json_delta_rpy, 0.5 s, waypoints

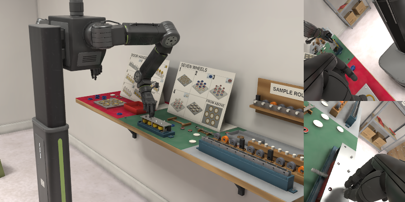R 346 -178 77, 0 0 -100, -28 -96 0, 2, tips 13 29 105, 20 42 106, 5 44 106, -9 35 50, -18 34 45. L 313 357 180, 0 0 -100, 14 99 0, 18, tips 13 -18 104, 13 -61 106, 6 -37 62, -8 -34 55, -18 -33 50. Base. Camera -704 -1614 640, 57 78 -27, 81 -59 1

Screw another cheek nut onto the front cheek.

{"right": {"position": {"x": 0.9, "y": 0.2, "z": -7.1}, "grip": 0.00, "thumb": {"thumb_x": 1.3, "thumb_y": 8.8, "thumb_z": -2.3}, "index": {"index_x": -1.3, "index_y": -4.0, "index_z": -1.3}, "middle": {"middle_x": -0.2, "middle_y": -4.1, "middle_z": -1.9}, "ring": {"ring_x": -0.1, "ring_y": 0.2, "ring_z": 0.0}, "little": {"little_x": 0.3, "little_y": 0.2, "little_z": 0.6}}, "left": {"position": {"x": 0.1, "y": -0.5, "z": 0.1}, "rotation": {"roll": 0.2, "pitch": 0.0, "yaw": 0.0}, "grip": 0.23, "thumb": {"thumb_x": 0.2, "thumb_y": 0.2, "thumb_z": 0.2}, "index": {"index_x": -0.2, "index_y": 0.3, "index_z": -0.2}, "middle": {"middle_x": 0.0, "middle_y": -0.1, "middle_z": 0.2}, "ring": {"ring_x": -0.1, "ring_y": -0.2, "ring_z": -0.8}, "little": {"little_x": 0.2, "little_y": 0.0, "little_z": 0.2}}}
